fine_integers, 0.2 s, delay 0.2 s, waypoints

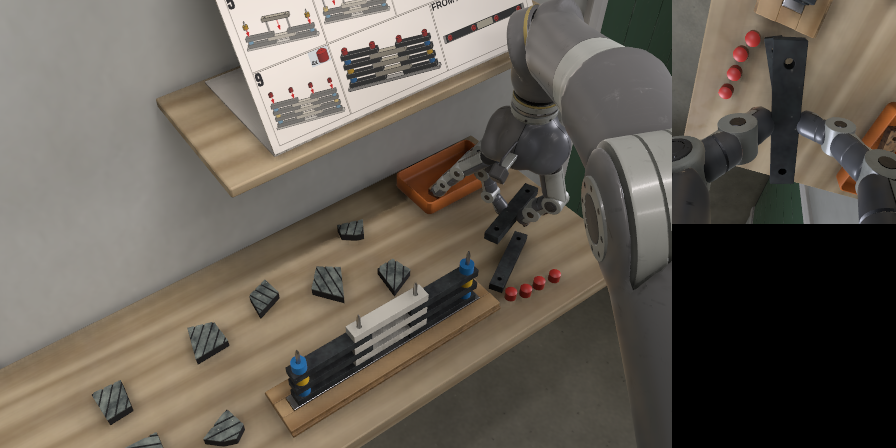R 724 -86 140, 2 1 -100, 74 67 2, 15, tips 0 -19 175, 30 109 169, 0 19 177, -30 108 170. Base. Camera 64 249 847, 69 -7 -72, -17 -98 -6
72443,-8589,13955,12611,28591,265,1479,0,-1922,17504,3034,10882,16880,0,1887,17739,-3034,10768,17007,0,0,0

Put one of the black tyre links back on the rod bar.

68523,-1834,16955,15196,27381,263,48,0,986,16042,3034,9755,17479,0,-2452,15213,-3034,10058,17408,-77,4,4
